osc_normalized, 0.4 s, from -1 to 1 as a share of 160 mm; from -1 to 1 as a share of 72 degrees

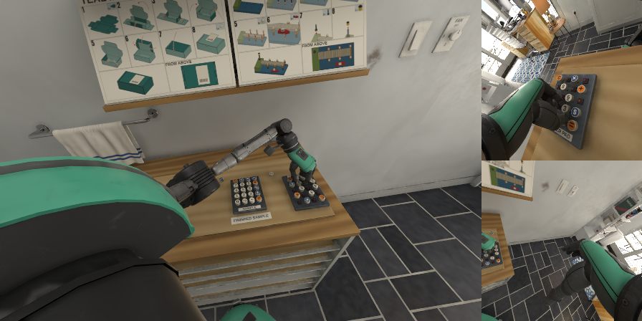R 482 -73 1281, 0 0 -100, 100 0 0, 96, tips 15 -12 123, 21 106 124, 4 106 125, -13 107 122, -28 104 102. L 559 216 795, 0 1 -100, -4 100 1, 6, tips 15 -32 124, 15 -60 126, 7 -44 65, -10 -42 58, -22 -41 52. Base. Head 43 34. Camera 129 60 1283, 51 56 -65, 67 -73 -10

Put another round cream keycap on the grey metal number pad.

[0.000, 0.000, 0.000, 0.000, 0.000, 0.000, -1.00, 0.000, 0.000, 0.000, 0.000, 0.000, 0.000, 0.000, 0.000, 0.000, 0.000, 0.000, 0.000, 0.000, 0.000, 0.000, -0.001, -0.001, 0.009, 0.000, 0.000, 0.000, 0.87, 0.005, 0.056, 0.014, -0.006, -0.056, 0.019, 0.000, -0.002, 0.011, 0.001, -0.001, 0.003, 0.000, 0.000, 0.000, 0.000, 0.000, 0.000, 0.000, 0.000]
